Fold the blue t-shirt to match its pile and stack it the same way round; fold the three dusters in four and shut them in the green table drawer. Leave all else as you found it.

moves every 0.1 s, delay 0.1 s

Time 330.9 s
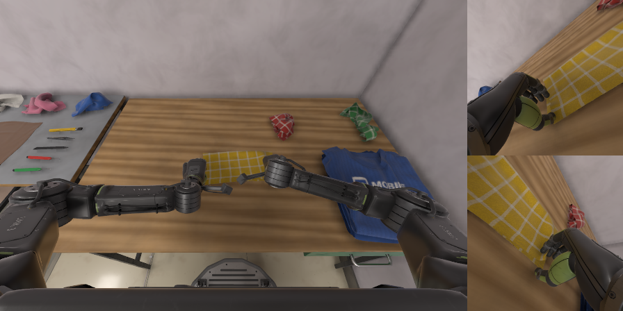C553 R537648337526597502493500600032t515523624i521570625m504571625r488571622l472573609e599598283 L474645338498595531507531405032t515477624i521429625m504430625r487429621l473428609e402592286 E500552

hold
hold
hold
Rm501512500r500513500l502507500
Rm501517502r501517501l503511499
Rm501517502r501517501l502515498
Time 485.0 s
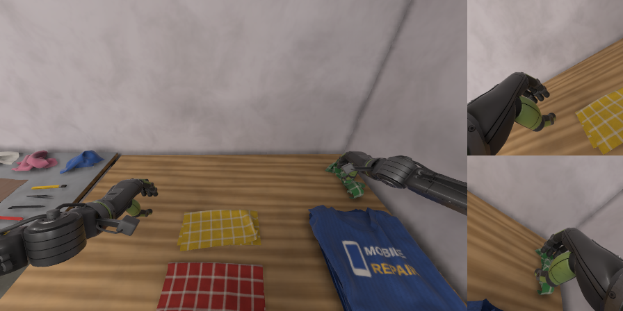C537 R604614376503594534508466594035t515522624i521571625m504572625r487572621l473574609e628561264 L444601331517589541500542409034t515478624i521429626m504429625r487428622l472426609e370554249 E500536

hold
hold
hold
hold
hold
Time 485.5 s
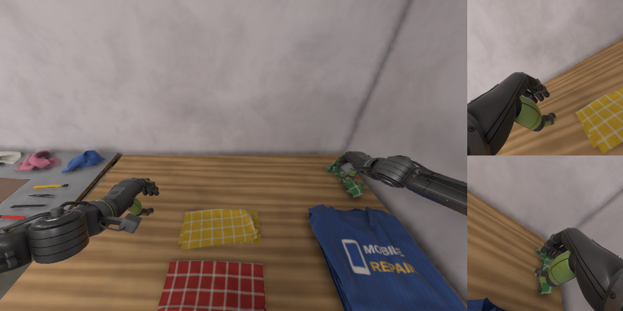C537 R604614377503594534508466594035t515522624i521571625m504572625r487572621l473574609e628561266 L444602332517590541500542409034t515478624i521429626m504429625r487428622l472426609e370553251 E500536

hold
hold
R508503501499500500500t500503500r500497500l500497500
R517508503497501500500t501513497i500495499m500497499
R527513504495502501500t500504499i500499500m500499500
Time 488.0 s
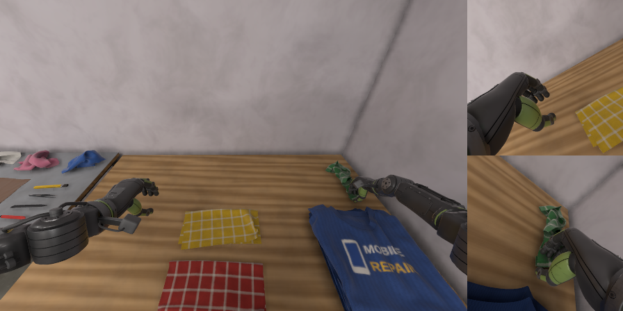C537 R632653381501600509513491599028t515525624i521568626m504569626r487569621l473571609e612579284 L444601332517589541500542409034t515478624i521429626m504429625r487428622l472426609e370554251 E500536

R500498499
hold
hold
hold
R500499499
R500501499
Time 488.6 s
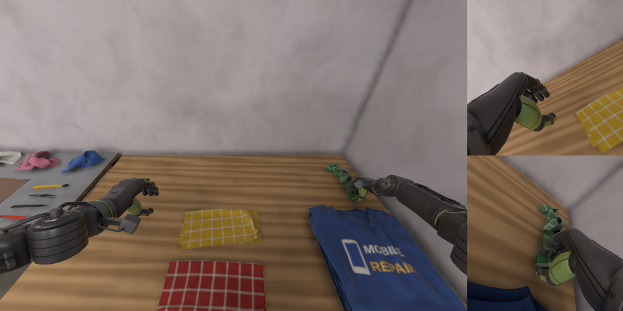C537 R632653381501600509513491599028t514525624i521568626m504569626r487569621l473571609e612579284 L444601332517589541500542409034t515478624i521429626m504429625r487428622l472426609e370554251 E500536

R499504499
R499504499
R500502499
R500501499
hold
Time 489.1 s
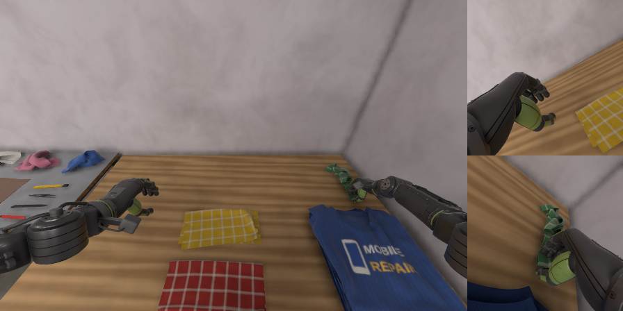C537 R632654381501600509513491599028t515525624i521568626m504568625r487569621l473571609e611580285 L444601332517589541500542409034t515478624i521429626m504429625r487428622l472426609e370554251 E500536

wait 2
R499501499
Rt501500501
Ri500501500
Rt501501500i500501499
Rt501506500i500494500m500495500r500496500l500495500
Ri500495500
Rt500506500m500495500r500496500l500495500
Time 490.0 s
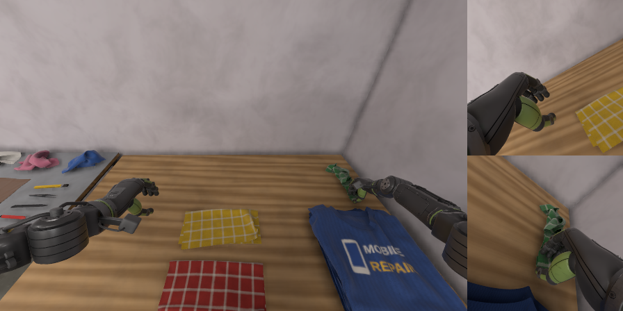C537 R632654381501600509513491599024t515527625i521566626m504566625r487567621l472568609e611580285 L444601332517589541500542409034t515478624i521429626m504429625r487428622l472426609e370554251 E500536

Rt500505500i500494500m500495500r500496500l500495500
Rt500506500m500495500r500496500l500495500
Rt500506500i500494500m500495500r500496500l500495500
Rt500506500i500493500m500495500r500496500l500494500
R500502498t500507500i500493500m500494500r500496500l500494500
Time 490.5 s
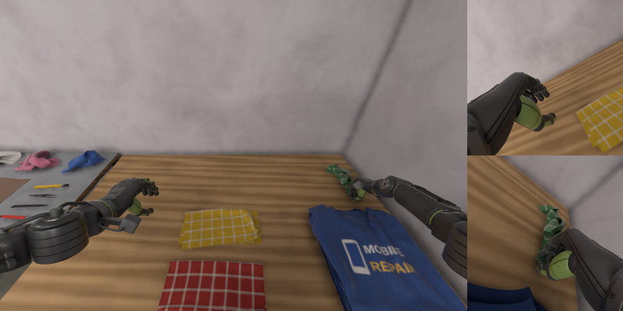C537 R632654381501600509513491599009t515535625i521559626m504559626r487561621l472560609e611580285 L445601332517589541500542409034t515478624i521429626m504429625r487428622l472426609e370554251 E500536

Rt500507499i500493499m500494500r500496500l500494500
Rt500508499i500492498m500494499r500495500l500494500
Rt500508499i500493498m500494499r500495500l500494500
Rt500503499m500494500r500495500l501495500
Rt500512496i499494498m501497499r500493500
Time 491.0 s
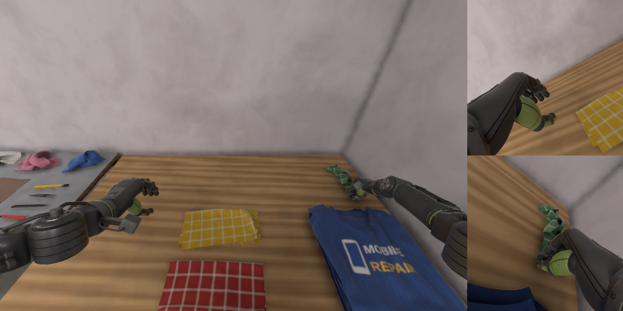C537 R632654382501600509513491599000t515539626i522552626m504553626r487554621l472551610e611580286 L445601332517589541500542409034t515478624i521429626m504429625r487428622l472426609e371554251 E500536

R500502497t503529487i498485494m501493496r500494500
Rt505542477i497478489m501490493
Rt506545474i497476488m501488494
Rt507536477m501491495
Rt507533479
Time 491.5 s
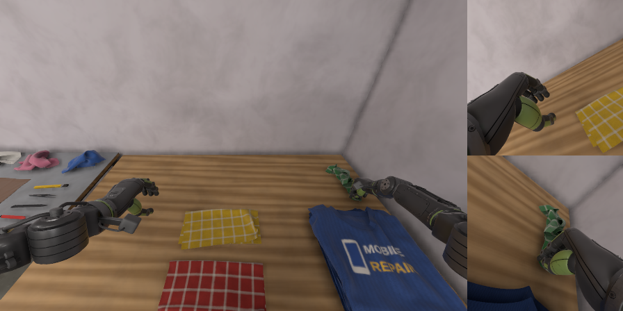C537 R632654381501600509513491599000t514550622i522550625m505550624r487547621l473549610e611580285 L444601332517589541500542409034t515478624i521429626m504429625r487428622l472426609e370554251 E500536

hold
hold
R499501499
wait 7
R499502499
hold
hold
hold
R499499499500500500500
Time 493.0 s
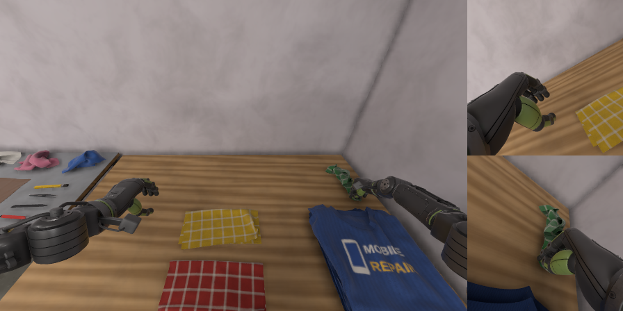C537 R633655381501600509513491599000t514550622i522550626m505550624r487547621l473549610e611580286 L445601332517589541500542409034t515478624i521429626m504429625r487428622l472426609e371554252 E500536

R498495499
R497490500501500500500
R497486501502500499500
R497484501503500499500
R496484500
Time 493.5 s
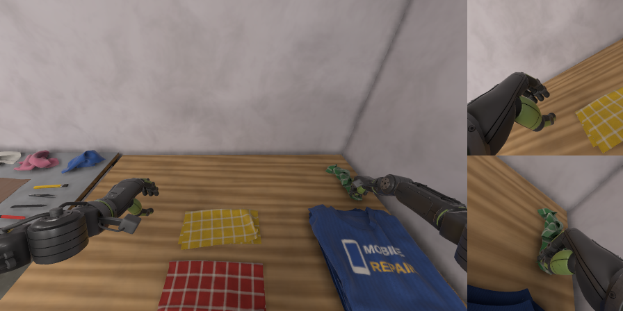C537 R631651382502599510513489599000t514550622i522551626m505550624r487547621l473549610e613578284 L444601332517589541500542409034t515478624i521429626m504429625r487428622l472426609e370554251 E500536

R496485500502500500500
R494486500503500500500
R494486500503500500500
R494486500503500500500t504521489i498485493m500494497r500504500l500504500
R495488500
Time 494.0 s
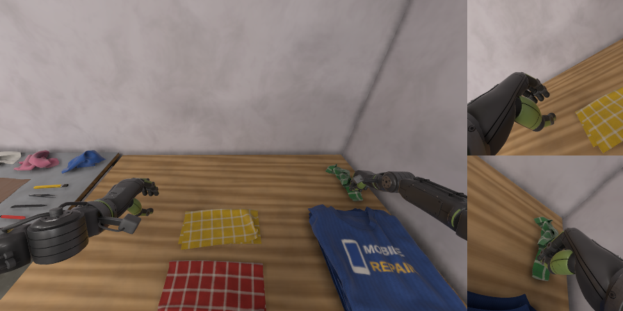C537 R629644383502599515513485598000t514550622i522551626m505550624r487547621l473549610e617573281 L444601332517589541500542409034t515478624i521429626m504429625r487428622l472426609e370554251 E500536

R495491499501500500500i499483492
R497495499t505520489i503482492m500494497
Rt504515492i502486494m500496498
Rt502511494i497491497m500497499
Rt500502498i496500500m500498499
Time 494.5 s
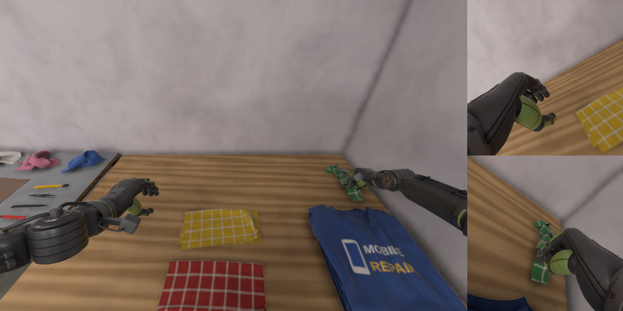C537 R628641383502599517513483598000t515553620i524546624m503551625r487551621l473553610e619571279 L444601332517589541500542409034t515478624i521429626m504429625r487428622l472426609e370554251 E500536

Rt500494501i498502501m500500501
Rt500493502i500502501m500501501
Rt500494502
R500498499t499494501i501502501
hold
Ri501502501
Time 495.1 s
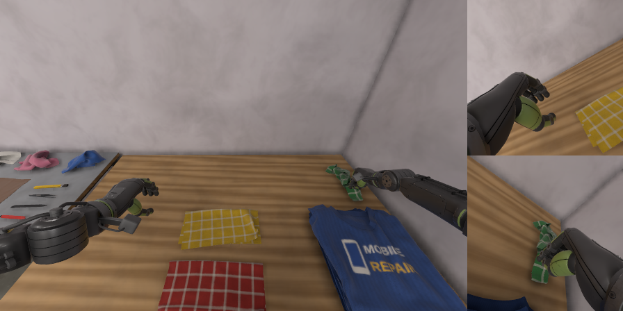C537 R628641383502599517513483598000t514550620i523549625m503551625r487551621l473553610e619571279 L444601332517589541500542409034t515478624i521429626m504429625r487428622l472426609e370554251 E500536

Rt498494501i501503501
Ri502504501
R500498500501502500500t497492501i502505502m499504501r500501500l500502500
R500497500501505502500t497486502i502511503m498509502r500507501l500506500
R500495500502508504500t497478502i503517503m499515502r501508500l499509500e500492501
R500493499502512505500t499480502i500516502m500514501r500512500l500508500e501490502
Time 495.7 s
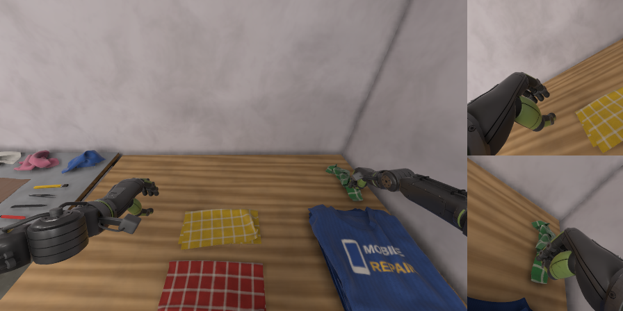C537 R628640383502598517517483597000t513545620i525553626m502553625r487553622l473555609e619570280 L444601332517589541500542409034t515478624i521429626m504429625r487428622l472426609e370554251 E500536

R500492500503514506500t501489501i499511501m501508500l500507500e502495500
R500494500503515506500t502496501i499510500r500506500l500507500
R500493500503515507500t502500501i499507499m501500499r500503500
R500492501503515507500t501501501i499505499
R500495501502515507500t501501501
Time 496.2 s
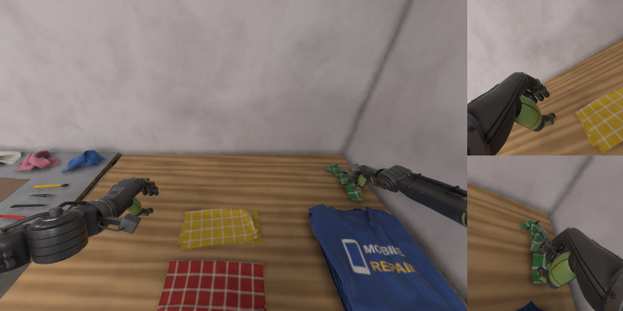C537 R628637384496597523542481589026t513526622i524567629m503566626r488565622l472567610e620567279 L444601332517589541500542409034t515478624i521429626m504429625r487428622l472426609e370554251 E500536

R500495501503515507500t501501501i499498498
R500495500503515506500t501501501i499497498
R500496500503515506500
R500497500503515507500
R500498500503515507500t501501501i499499500m501500500
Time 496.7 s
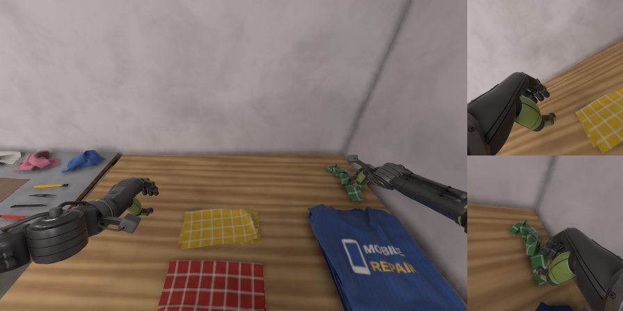C537 R628635385492595529567483573024t514527624i522566626m503566625r487566622l472568610e619569279 L444601332517589541500542409034t515478624i521429626m504429625r487428622l472426609e370554251 E500536

R500499501503515507500
R500499501503514507500e495500506
R501499500503514507500
R500499500504514507500
R500500500504514506500
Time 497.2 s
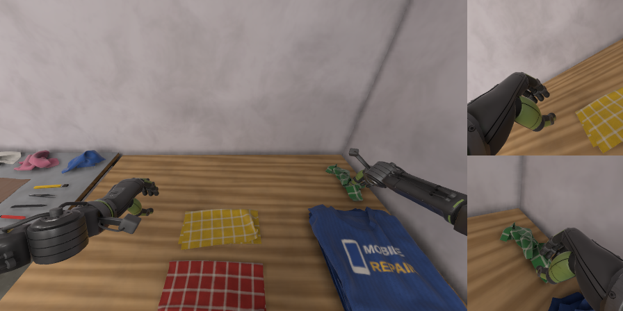C537 R629635386488592537586490551022t515528625i521565626m504566625r487566622l472568610e618570281 L444601332517589541500542409034t515478624i521429626m504429625r487428622l472426609e370554251 E500536

R501499500504514506500
R501499500504515507500
R500499500504515507500
R500500500503514507500
R500500500503514507500
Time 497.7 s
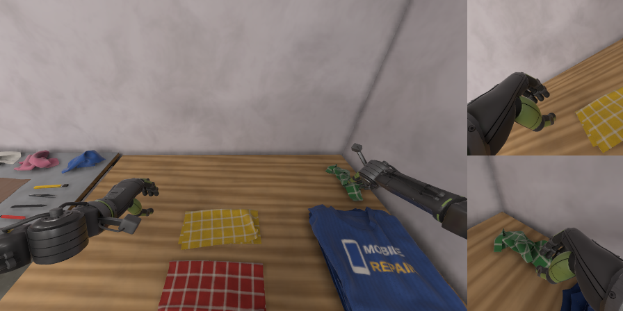C537 R629635387489587547597499525022t515528625i521565626m504566625r487566622l472568610e615572283 L444601332517589541500542409034t515478624i521429626m504429625r487428622l472426609e370554251 E500536

R500501500504514507500
R500501500504514507500
R501500500504515507500
R500500501504515507500
R500501501503514507500e490500509
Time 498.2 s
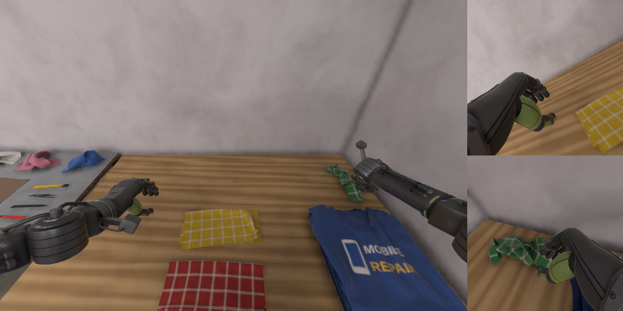C537 R629636388491583556599511499022t515528625i521565626m504566625r487566622l472568610e612574286 L444601332517589541500542409034t515478624i521429626m504429625r487428622l472426609e370554251 E500536

R500502500503514507500
R500501500503513506500
R500501500503510505500
R500500500502506503500
hold
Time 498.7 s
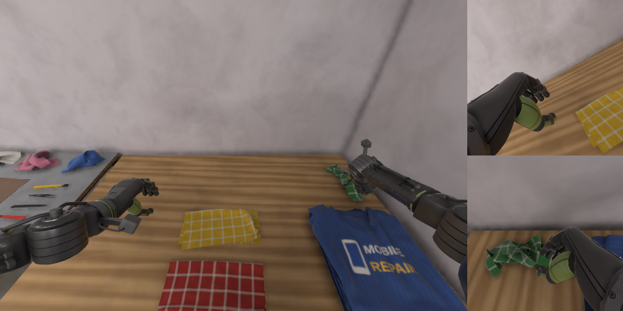C537 R630637389496578562594524476022t515528625i521565626m504566625r487566622l472568610e608575290 L444601332517589541500542409034t515478624i521429626m504429625r487428622l472426609e370554251 E500536

hold
hold
R500501501501500499500
R500503503502500499500
R500506505502501499500
R501508507503501499500
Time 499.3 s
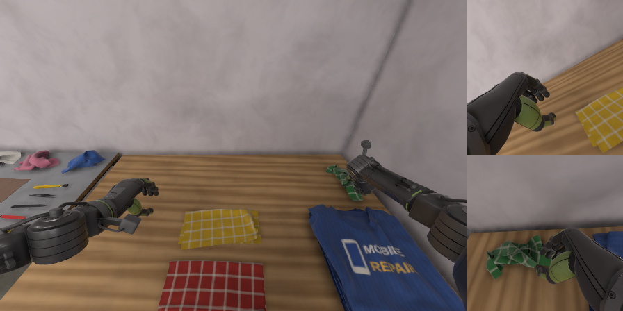C537 R630638390497577564594524475022t515528625i521565626m504566625r487566622l472568610e606576291 L444601332517589541500542409034t515478624i521429626m504429625r487428622l472426609e370554251 E500536

R500510508504501499500
R501509508504501499500
R501508508504501499500
R500509507503501499500
R500507506503501499500
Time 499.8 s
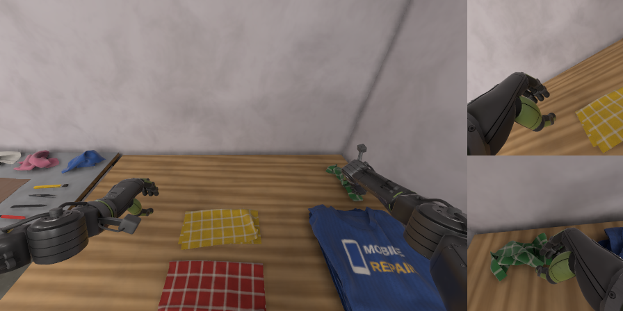C537 R630643394500573568594524475022t515528625i521565626m504566625r487566622l472568610e599580295 L444601332517589541500542409034t515478624i521429626m504429625r487428622l472426609e370554251 E500536

R500504504
R500501501
hold
hold
hold
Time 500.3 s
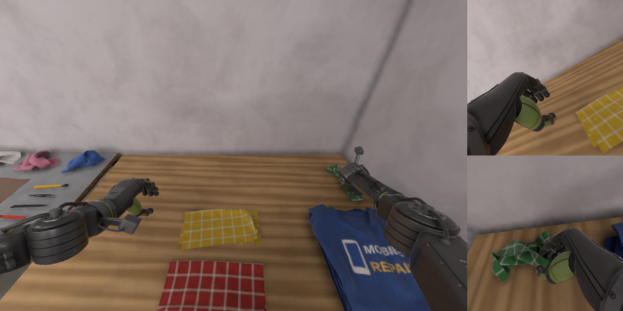C537 R630646397501571570594524474022t515528625i521565626m504566625r487566622l472568610e592582298 L444601332517589541500542409034t515478624i521429626m504429625r487428622l472426609e370554251 E500536

hold
Rt500505500i500493500m500495500r500495500l500494500
hold
Rt500506500i500492499m500495500r500495500l501494500
Rt500505500i500492499m500495500r500495500l501494500
Rt500505500m500495500r500495500l500494500
Rt500505500i500495500m500494500r500495500l500494500
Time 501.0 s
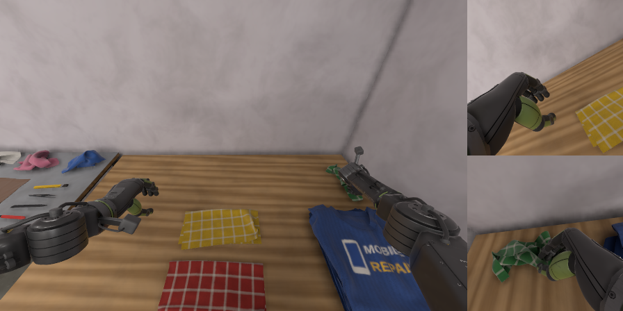C537 R630646397501571570594524474008t515535625i521556625m504560626r487560622l473560610e592582298 L444601332517589541500542409034t515478624i521429626m504429625r487428622l472426609e370554251 E500536

Rt500505500i500495500m500494500r500495500l500494500
Rt500506500i500495499m500494500r500495500l500494500
Rt500507499m500494499r500494500l500494499
Rt500508499m500494499r500494500
Rt501510496i499494498m500497498
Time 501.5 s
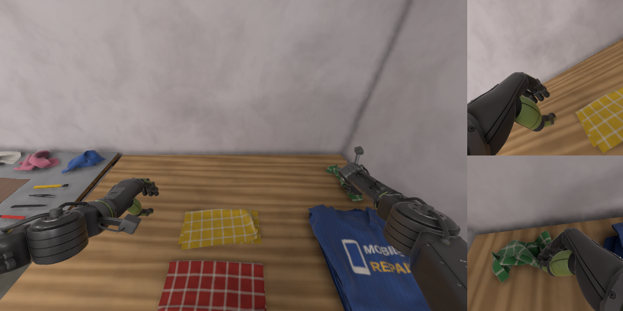C537 R630646397501571570594524474000t515539626i522551626m504551626r487552622l472550610e592582298 L444601332517589541500542409034t515478624i521429626m504429625r487428622l472426609e370554251 E500536

Rt503526488i498486494m500494496
Rt505540478i497478489m501490494
Rt506542475i496476488m501489494
hold
hold
